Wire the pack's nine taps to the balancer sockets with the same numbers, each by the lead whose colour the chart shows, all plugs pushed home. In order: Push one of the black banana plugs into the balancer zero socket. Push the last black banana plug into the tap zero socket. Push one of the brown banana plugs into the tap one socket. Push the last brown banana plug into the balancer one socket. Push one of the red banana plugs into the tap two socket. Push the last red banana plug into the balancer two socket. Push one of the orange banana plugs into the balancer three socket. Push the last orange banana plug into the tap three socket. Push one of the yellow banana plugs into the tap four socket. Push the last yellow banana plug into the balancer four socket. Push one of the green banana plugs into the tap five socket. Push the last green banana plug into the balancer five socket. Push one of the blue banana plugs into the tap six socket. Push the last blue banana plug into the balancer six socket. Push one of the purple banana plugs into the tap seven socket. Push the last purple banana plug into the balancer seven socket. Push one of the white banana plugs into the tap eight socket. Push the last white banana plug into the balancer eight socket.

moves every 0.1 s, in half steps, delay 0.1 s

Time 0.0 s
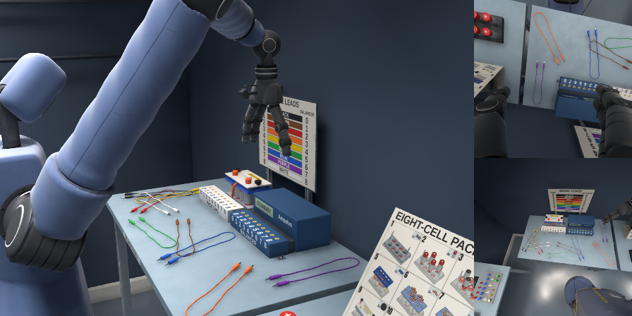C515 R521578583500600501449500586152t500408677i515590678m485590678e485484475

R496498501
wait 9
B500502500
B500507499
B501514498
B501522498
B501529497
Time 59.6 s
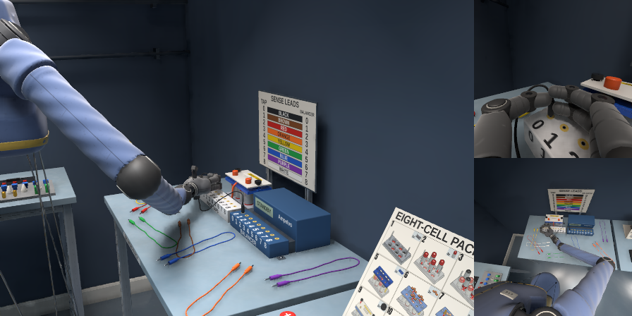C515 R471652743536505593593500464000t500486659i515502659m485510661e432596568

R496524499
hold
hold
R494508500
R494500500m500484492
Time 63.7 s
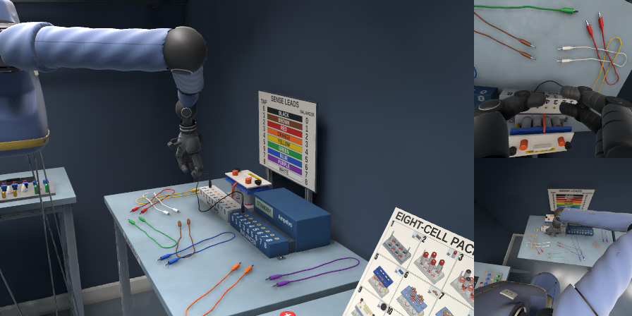C515 R456633694499598519436485575022t500477658i515521660m485522660e467510579

R490528467478416499500
R489542464487418500500
R489560464494422500500e504514518
R490574467499428498500
R492580477503440497500
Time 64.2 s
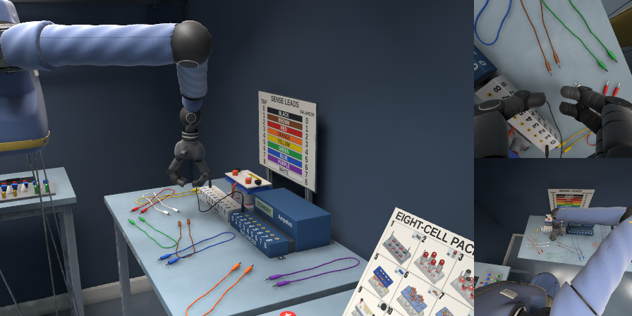C515 R454643685492600503402492520022t500477658i515521660m485522660e469510586

R493580487504458499500e500542506
R497558497502476499500
R496528501499490498500
R496504501
R496496499502500499500
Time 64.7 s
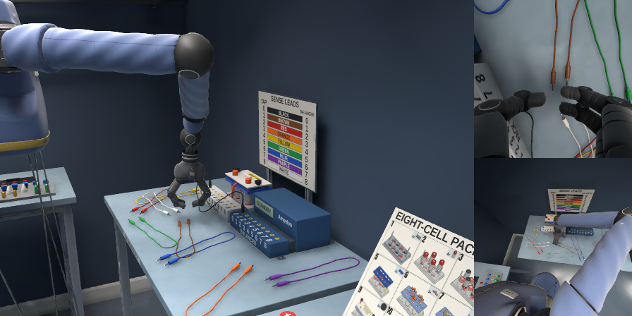C515 R453660682492600502401493486022t500477658i515521660m485522660e469518589

hold
hold
R498510484498500507500
R501524466498498513500
R500534460498498513500
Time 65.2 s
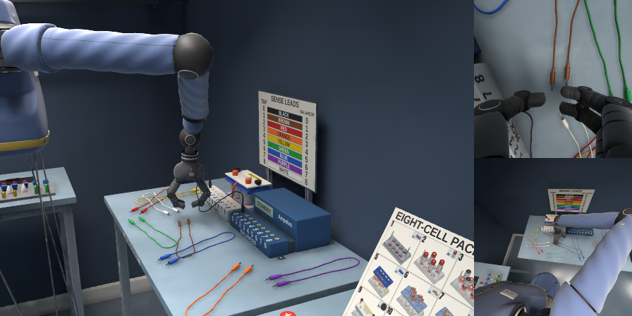C515 R453660681491600502401491486022t500477658i515521660m485522660e469518587

R499538467498498511500
R498538482
R498534494499500503500
R498526501e499516504
R498516501e500510506
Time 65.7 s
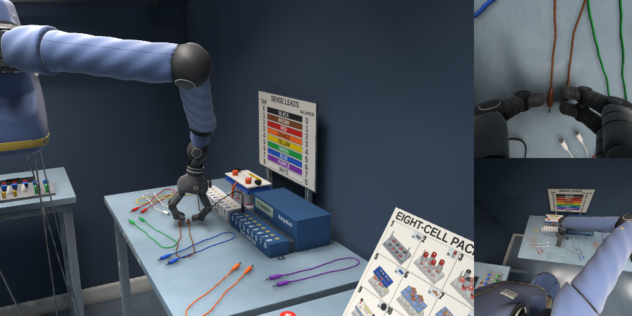C515 R453670674482598501403483485022t500477658i515521660m485522660e468524584

R498508501e499504498
Re499504498
hold
hold
Rt500500501
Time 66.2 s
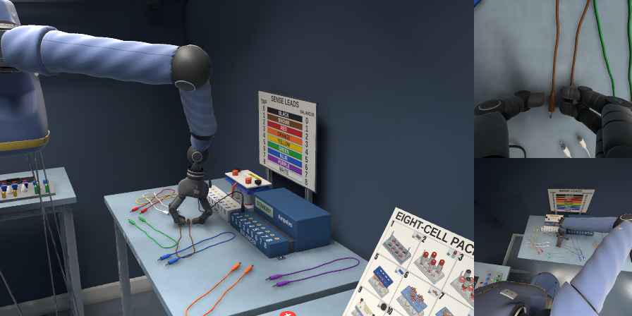C515 R453673674482598501403483485022t500477658i515521660m485522660e468525585

R496498501i500501501
hold
Rt500499501
hold
hold
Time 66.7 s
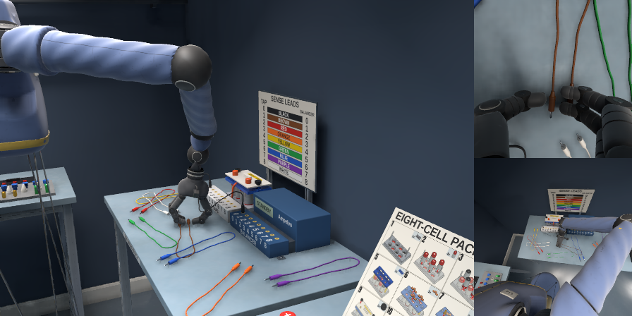C515 R453673674482598501403483485022t500477658i515521660m485522660e468525585

hold
Rt500500501i500499500m500499500
Rt500505500i500495500m500495500
hold
Ri500495500m500495500
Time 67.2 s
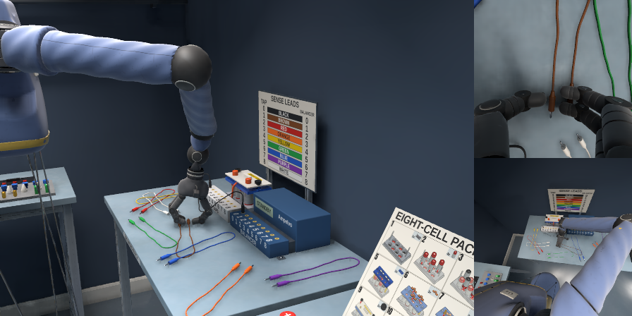C515 R453673674482598501403483485017t500480659i515519660m485519660e468525585

Rt500503500i500495500m500495500
Rt500503500i500495500m500495500
Rt500503500i500495500m500495500
Rt500504500i500495500m500495500
Rt500504500i500495500m500495500
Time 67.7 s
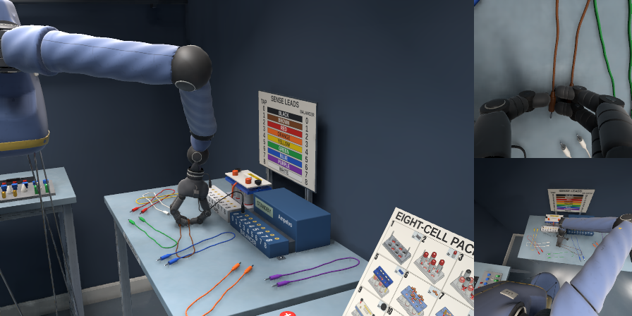C515 R453673674482598501403483485006t500484659i515512660m485513660e468525585

Rt500501499i500498499m500498499
Rt500502497i500498498m500497497
Rt500505497i500496498m500495497
Rt500506497
hold
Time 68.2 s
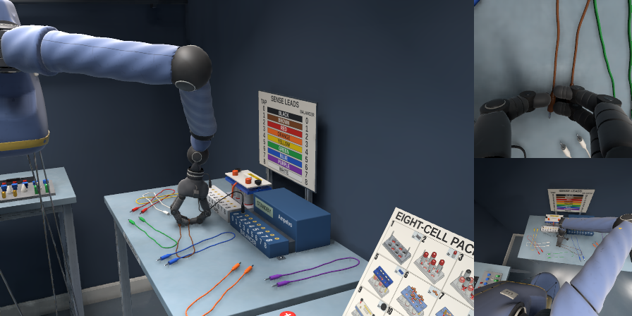C515 R453673674482598501403483485003t500485659i515510660m485511660e468525585

Rt500507497i500495498m500494498
Rm500494497
hold
Rt500508495i500494496m500493496
hold
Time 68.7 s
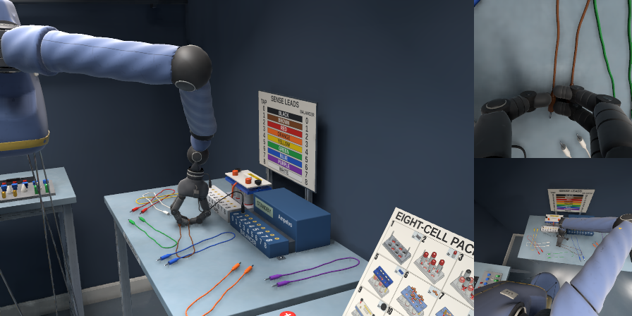C515 R453673674482598501403483485002t500486659i515510661m485511661e468525585

hold
R499478503t500509495i500493496m500491496
R499446504500502500500
R502418518497518499500t500510494m500491495
R506406536494538500500e505456507
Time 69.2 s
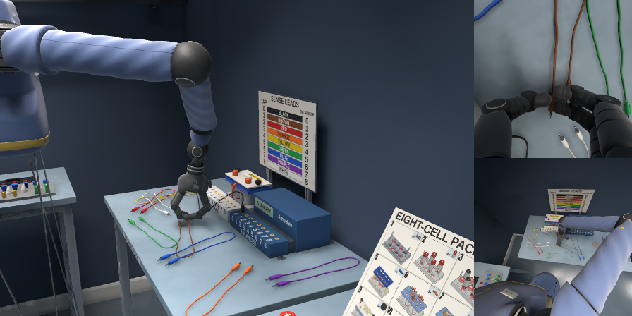C515 R454664675483599501402483490002t500486659i515509660m485511661e468521583

R512404557490554501500t500511493i500492495m500490494
R523404577487562500500
R527412586490572501500
R527422588496580499500t500512493i500491495m500489494e507482531
R526436578504586499500
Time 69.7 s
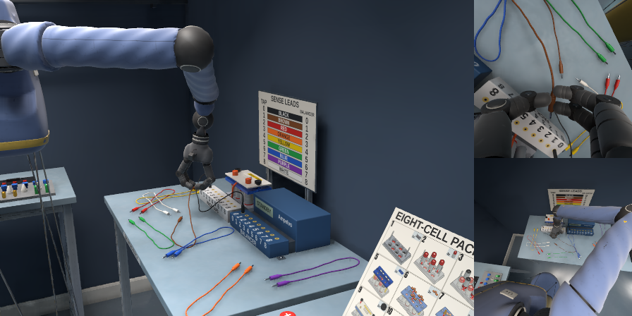C515 R459643691483599503410483541002t500486659i515509660m485511661e469513590

R522448568512588498500t500513491i500490494m500488493
R518460557519588500500
R517466553527586503500e485530435
R516472550530584506500t500514491i500489494m500487493
R516476545534584511500
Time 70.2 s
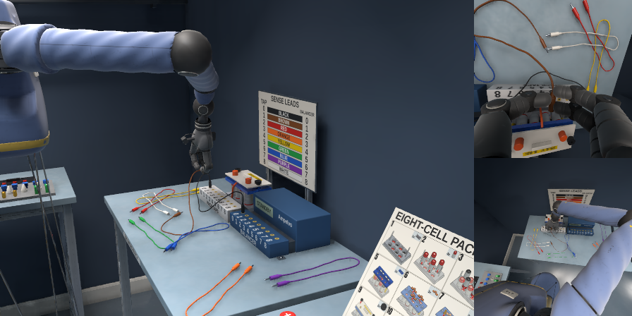C515 R466631710495595530472470591002t500486659i515509660m485511661e467518581

R515478543538582516500
R514484540541580519500e467562420
R512488538542578523500e464568424
R510490535546574528500e459574428
R510496533552570532500e454582425
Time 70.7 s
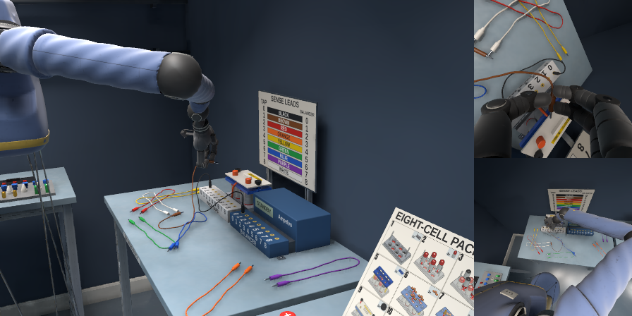C515 R471626720508582556537445575002t500486659i515509661m485511661e462529568

R511494532555566535500
R510500528557562539500
R509504526559558540500
R507508525562552542500e445596458
R506512523564546543500e445598471
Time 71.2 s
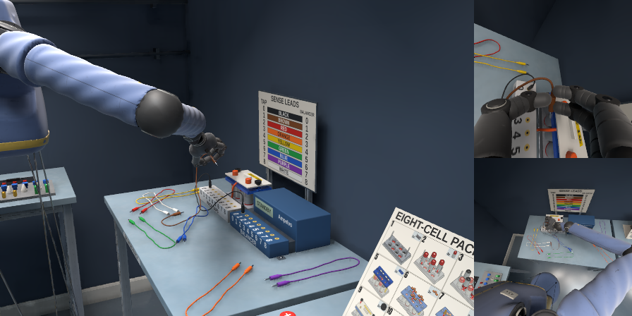C515 R475626729524552582586450506002t500486659i515509661m485511661e449555552

R508516523566538542500e443606484
R505526520565530538500t500515490i500488492m500486492e442614497
R502534516563526533500e441618513
R496556512557520528500
R487572507547514524500
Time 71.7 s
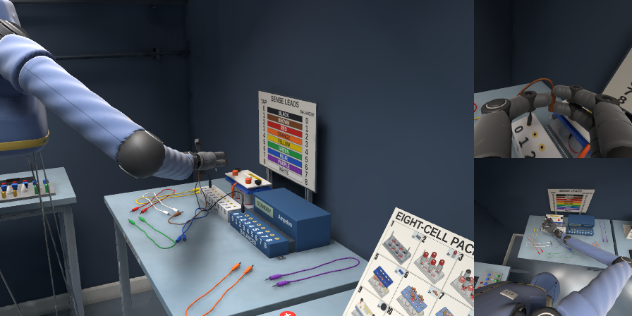C515 R477631734534518592594487468002t500486659i515509661m485511661e438576552

R475578496527508511500
R471566491e469550513
R481538494
R491512499
hold
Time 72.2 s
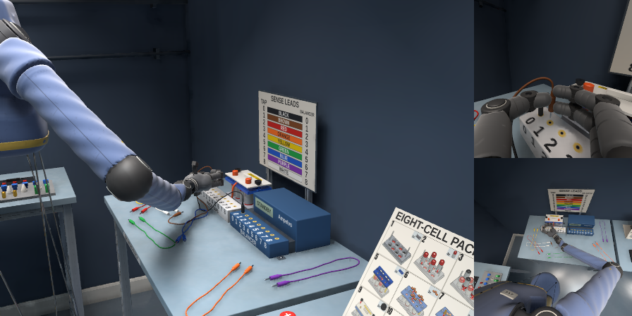C515 R473646733537506593593500463002t500486659i515509661m485511661e429593556

hold
hold
hold
hold
R496504499
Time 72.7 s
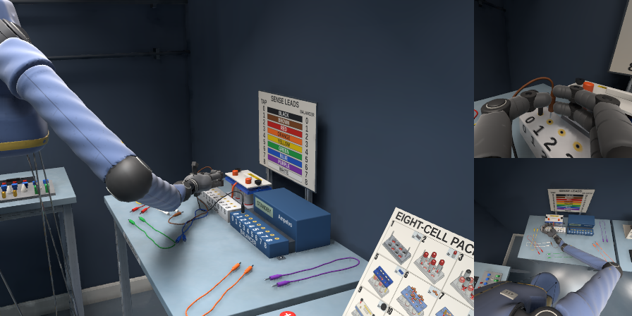C515 R473646733538506592593500462002t500486659i515509661m485511661e428593556

R496512499
R497514503
R501512508
R501508510
R499506509
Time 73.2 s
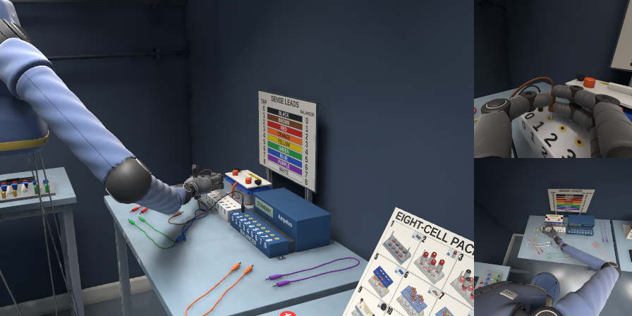C515 R473649734538506592593500462002t500486659i515509661m485511661e428595557

R498504507
R498504507
R501504508
R501506508
R500506506
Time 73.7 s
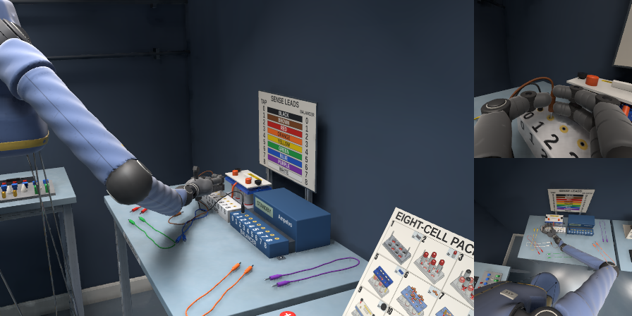C515 R474651736538506592593500462002t500486659i515509661m485511661e428596560

R499506503
hold
hold
hold
hold
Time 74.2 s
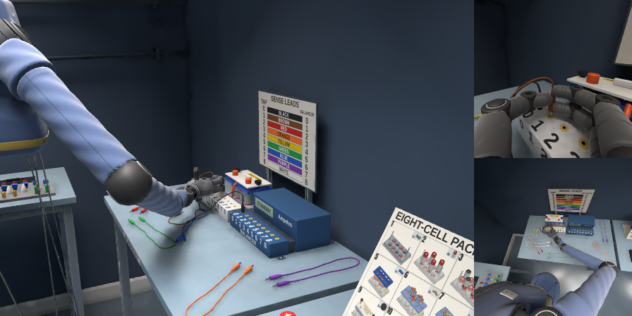C515 R474652736538506592593500462001t500486659i515509661m485511661e428597561

R496504499
R494510496
R495514498t500516489i500487492m500486492
R496516499
R496514499e500502506
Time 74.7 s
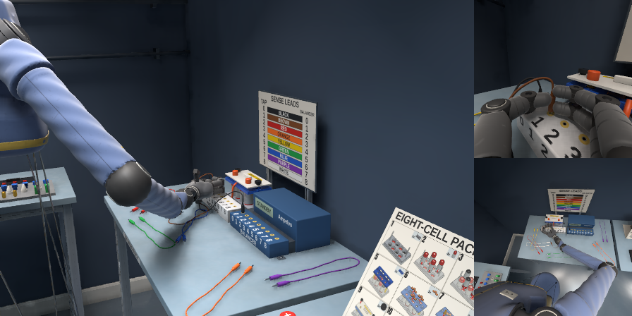C515 R474654736538505592593500462002t500486659i515509660m485511661e427598561

R497520499
R497524499
R497526499
R497522499
hold
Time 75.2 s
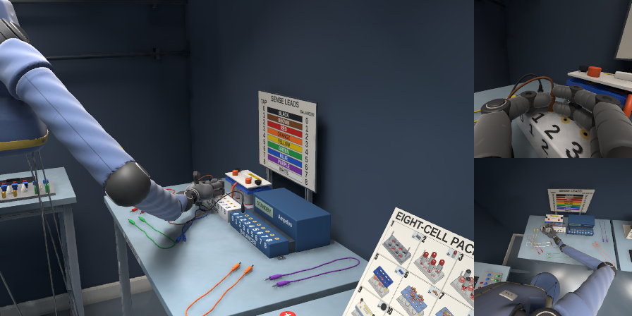C515 R474656736538505593593500462002t500486659i515509660m485511661e427599562

hold
R497510499
R497504499
R497500499t500511493i500493495m500491494
R497496497500500500500t500500498i500504498m500502497
Rt500492501i500512500m500510499
